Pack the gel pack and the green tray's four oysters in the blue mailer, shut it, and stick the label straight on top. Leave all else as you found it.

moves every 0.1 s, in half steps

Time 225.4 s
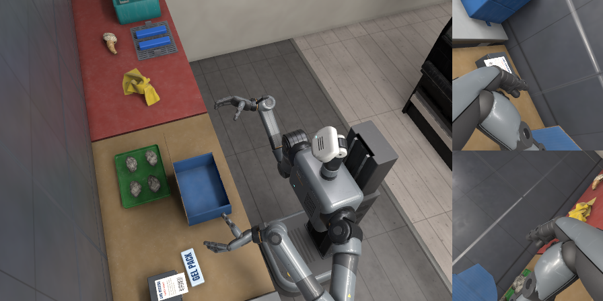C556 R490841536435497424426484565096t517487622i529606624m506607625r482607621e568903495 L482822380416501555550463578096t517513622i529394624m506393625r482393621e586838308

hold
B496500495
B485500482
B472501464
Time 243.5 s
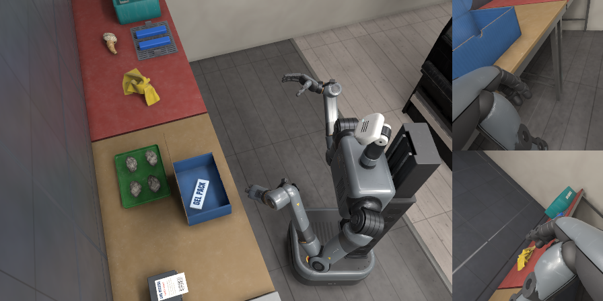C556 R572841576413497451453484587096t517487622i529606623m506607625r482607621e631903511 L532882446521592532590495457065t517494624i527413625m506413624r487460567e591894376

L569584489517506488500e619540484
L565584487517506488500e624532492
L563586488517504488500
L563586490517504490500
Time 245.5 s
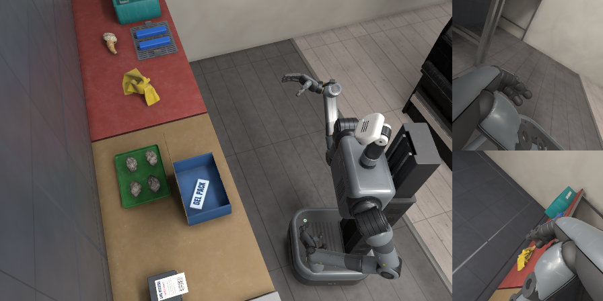C556 R572841576413497452453484587096t517487622i529606624m506607625r482607621e631903511 L608970438558545568578494438065t517494624i527413625m506413624r487460567e660892367

L601512503495502495500
L589504502496502497500
L565502504
L538500501498500498500
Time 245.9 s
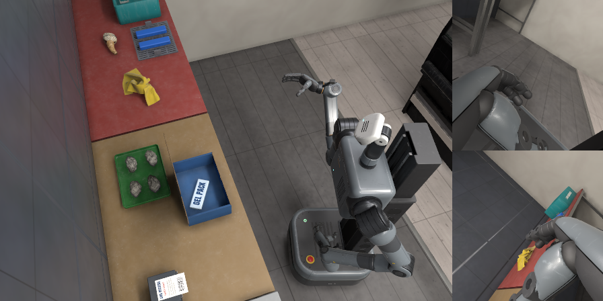C556 R572841576413497452453484587096t517487622i529606623m506607625r482607621e631903511 L626971439559546566577491437065t517494624i527413625m506413624r487460567e670885367

L516500500
hold
hold
hold
R500496500 L500496500
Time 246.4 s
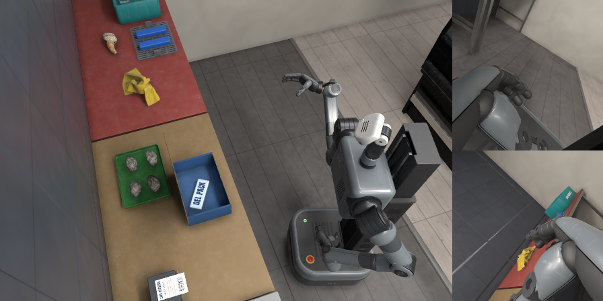C556 R572840576413497452453484587096t517487622i529606623m506607625r482607621e631903511 L626971439559546566577490438065t517494624i527413625m506413624r487460567e672884367

R500482500e500484502 L500484500e501484504
R500466500e500466500 L500466500e501468504
R500454500e500456502 L498454500e502456502
R500450500e501456506 L500448500e504454497
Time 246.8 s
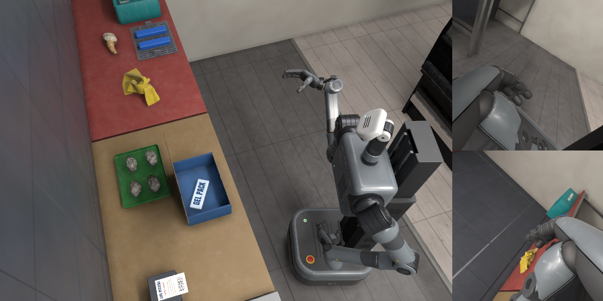C556 R572832576413497452453484587096t517487622i529606623m506607625r482607621e631897511 L626963439559546566577490438065t517494624i527413625m506413624r487460567e672878368

R500452500e501458506 L500452500e502456498
R500458500e500460502 L500458500e500460500
R500466500e499462496 L500466500e496464503
R500476500e499464490 L500476500e492470503
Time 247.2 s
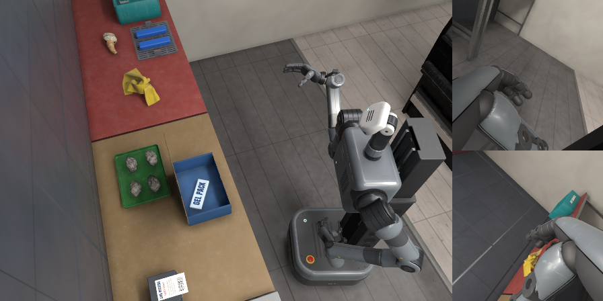C556 R572823577413497452453484587096t517487622i529606623m506607625r482607621e631888512 L627954439559546566577490438065t517494624i527413625m506413624r487460567e673868367

Le492486503
hold
hold
hold
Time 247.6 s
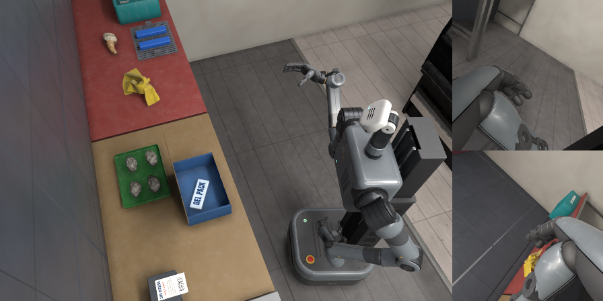C556 R572823577413497452453484587096t517487622i529606623m506607625r482607621e631885511 L626953439559546566577490438065t517494624i527413625m506413624r487460567e672867368

hold
B501500499
B504500491
R500500500 B509500478
R500500502 L498500500500502500500 B515499463
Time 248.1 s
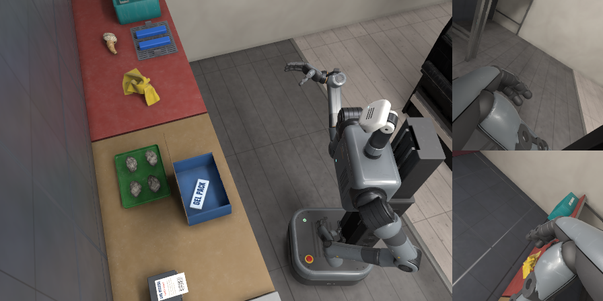C556 R574823578411497454455484588096t517487622i529606623m506607625r482607621e630885511 L625953439561546565576490436065t517494624i527413625m506413624r487460567e668866367

B521499452
B525499443
R500500500 B528498437
B530498429
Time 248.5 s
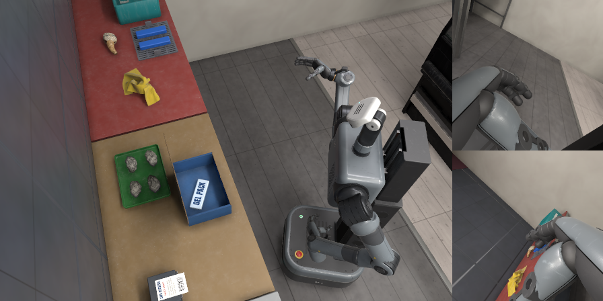C556 R587823589405497470470484594096t517487622i529606623m506607625r482607621e631885513 L613953443572546553563490423065t517494624i527413625m506413624r487460567e643867365

B532498426
B532498427
B532498427
B531498429
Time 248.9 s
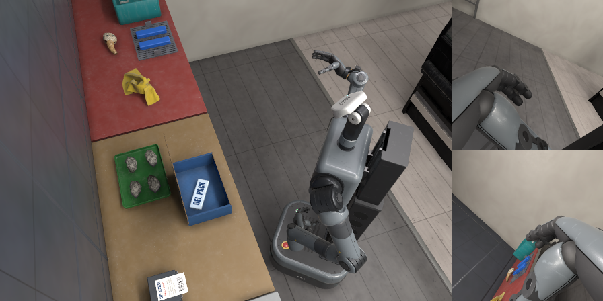C556 R607823599400497492492484598096t517487622i529606623m506607625r482607621e633885515 L599953452582546535544490411065t517494624i527413625m506413624r487460567e611867368

B529498435
B525498443
B521499453
B516499465
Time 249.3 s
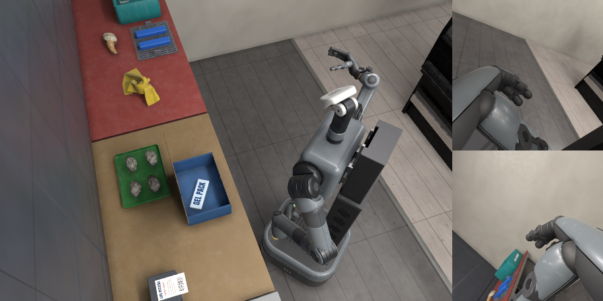C556 R624823604401497510510484598096t517487622i529606623m506607625r482607621e634885517 L590953460587546520527490404065t517494624i527413625m506413624r487460567e586867376

R500500500 B510499477
B505499489
R500498498 B504499502
B508500516
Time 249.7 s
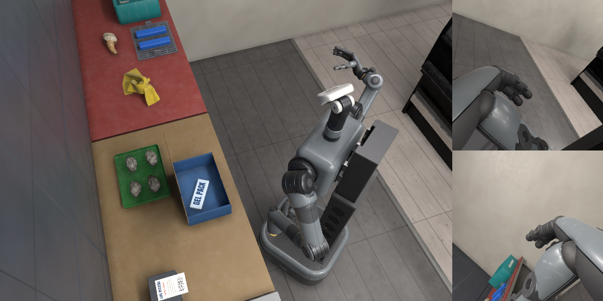C556 R628823605401497514515484598096t517487622i529606623m506607625r482607621e634885518 L587953463587546516523490403065t517494624i527413625m506413624r487460567e580867379

R496500501 B516500532
R492502503 B524501546
R490502503 B530501558
L498500500 B534502566
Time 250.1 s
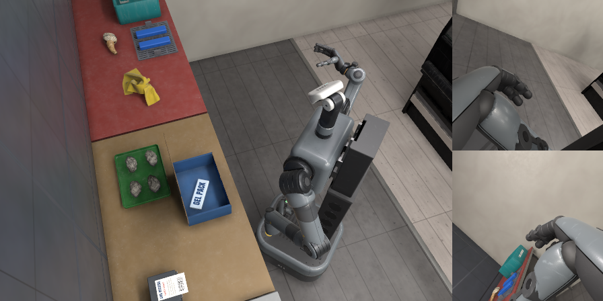C556 R601823612400497502503484599096t517487622i529606623m506607625r482607621e618885526 L579953466585546527535490407065t517494624i527413625m506413624r487460567e582867382

L500500498500498500500 B537502572
R498498500 B539503576
B540503576
B538503571
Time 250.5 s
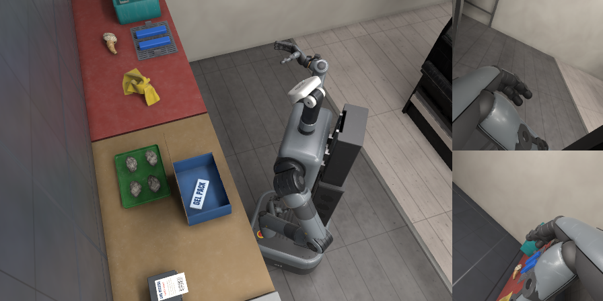C556 R552823617402497480481484597096t517487622i529606623m506607625r482607621e589885536 L563953469577546545555490417065t517494624i527413625m506413624r487460567e585866388

R502500498 B535502564
B529502555
B523501543
B517501530
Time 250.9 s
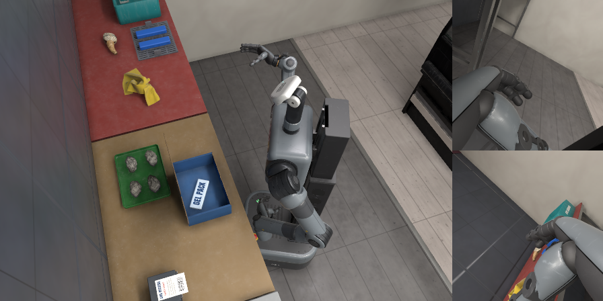C556 R514823612407497464464484592096t517487622i529606623m506607625r482607621e564885539 L551953469568546558568490428065t517494624i527413625m506413624r487460567e586866393

R506498501 B509501515
hold
hold
hold
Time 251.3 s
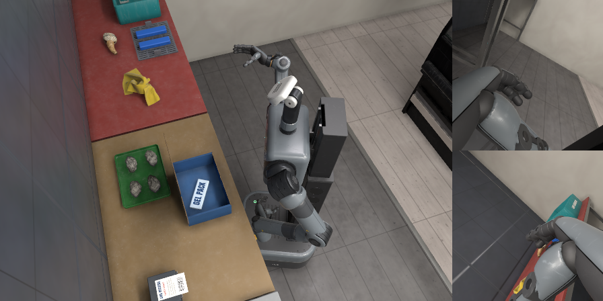C556 R509823611408497461462484591096t517487622i529606623m506607625r482607621e560885540 L549953469566546560570490430065t517494624i527413625m506413624r487460567e586866393

R500500500
L498500500
R500500500
hold
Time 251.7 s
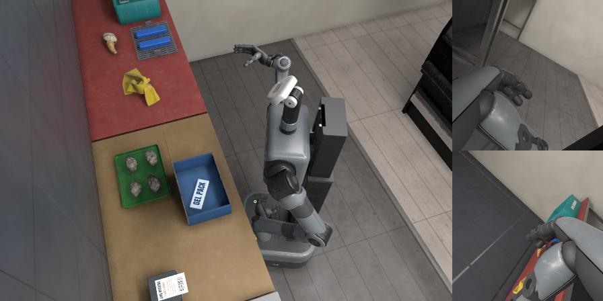C556 R510823612408497461462484591096t517487622i529606623m506607625r482607621e561885540 L549953469566546559570490430065t517494624i527413625m506413624r487460567e586866393

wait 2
B500500500
Rr501492501
Rr503463497
Rr505438472
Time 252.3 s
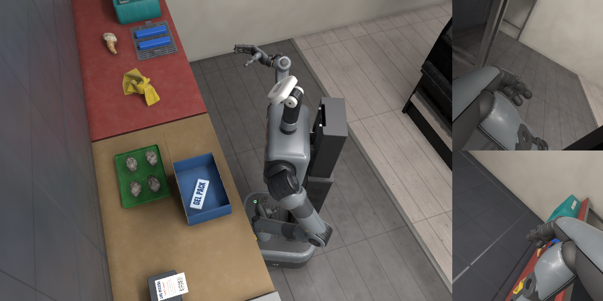C556 R510823612408497461462484591096t517487622i529606623m506607625r483593622e561885540 L549953469566546559570490430065t517494624i527413625m506413624r487460567e586866393

Rr504447451
Rr501474456
Rr500494476
Rr500498492
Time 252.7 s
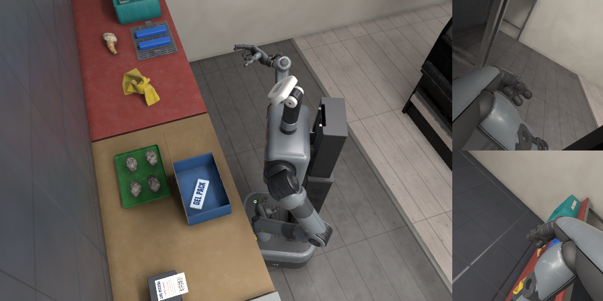C556 R510823612408497461462484591096t517487622i529606623m506607625r487540572e561885540 L549953469566546559570490430065t517494624i527413625m506413624r487460567e586866393

Rr500500495
R492498501494498503500t500505502i499495501m500494500r500501496
R476498501483496510500t500511502i499489501m500489500
R462498501472492516500t500511502i499493501m500488500
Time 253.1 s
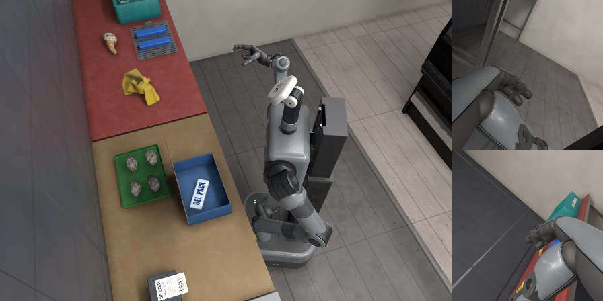C556 R507822612409491460461488591092t517492623i528600625m506601625r487540567e559885539 L549953469566546559570490430065t517494624i527413625m506413624r487460567e586866393

R450500501460490521500t500506500i500495500m500495500
R444504501454490522500t500503500i500496500m500496500e472502473
R446512501453490522500t500499500i500500499m500499500e502502469
R450516501450490521500t500508501i500496501m500494500r500500499e528502470
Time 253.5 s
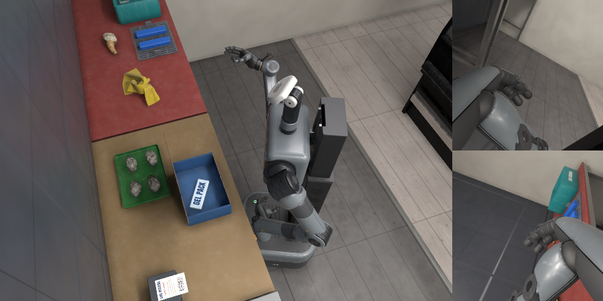C556 R496822612416463461454510588079t517499624i528594625m506594625r487540567e555886534 L549953469566546559570490430065t517494624i527413625m506413624r487460567e586866393

R454520500448492519500t500501500i500499500m500499500r500501500e539500473
R455522498448492519500t500505500i500495500m500497500r500500499e539498477
R455520496450492521500t500512500i499492500m500494499r500500497e538498483
R457518496448494521500t500498499i500501500m500501500r500500501e537496489
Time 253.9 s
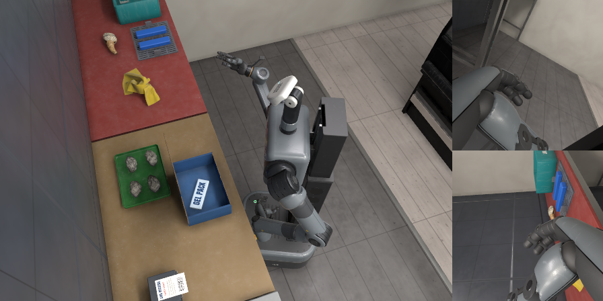C556 R486826612426438475445535576067t517506624i527589625m506589624r487540565e563886530 L549953469566546559570490430065t517494624i527413625m506413624r487460567e586867393

R459516495448494521500t500495499r500500501e536494495
R459512493450492521500r500500502e535494503
R459512493450492521500m500502500e534492510
R460512491448494521500e532492514
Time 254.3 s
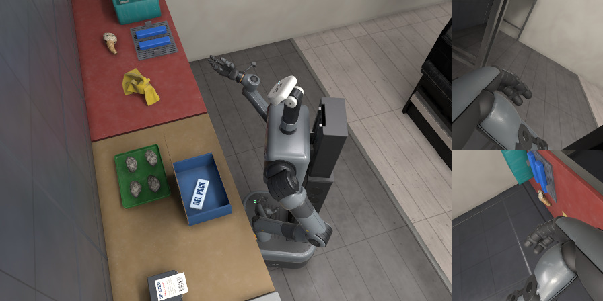C556 R477828612439421499434551555075t517501623i528592625m506592625r487540567e570884530 L549953469566546559570490430065t517494624i527413625m506413624r487460567e586866393

R460514489448494519500e520496512
R460514485448492519500e503500504
R459512483450492519500e494502501
R459512479450492519500e497500504
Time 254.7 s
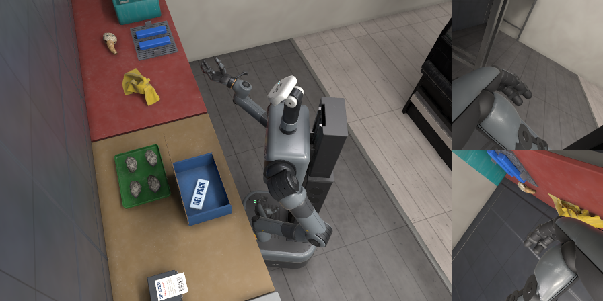C556 R469831610450418529423557530075t517501623i528592625m506593625r487540567e571884531 L549953469566546559570490430065t517494624i527413625m506413624r487460567e586867393

R459514477448490519500
R460516475448490517500
R462518473448490515500
R464520470449490513500e504498530
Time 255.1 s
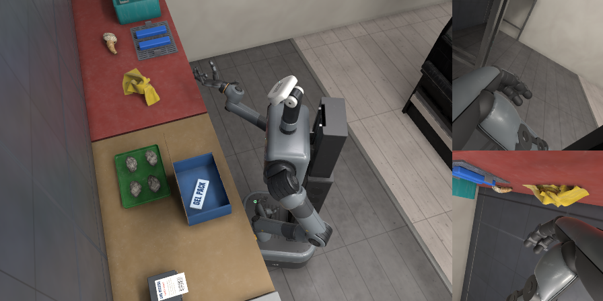C556 R460835605458429556414551501075t517501623i528592625m506593625r487540567e571884533 L549953469566546559570490430065t517494624i527413625m506413624r487460567e586866393

R466520470447492513500e498500529
R466522468447492513500e496500529
R465524466447490511500e497496541
R467526466447490509500e499492553
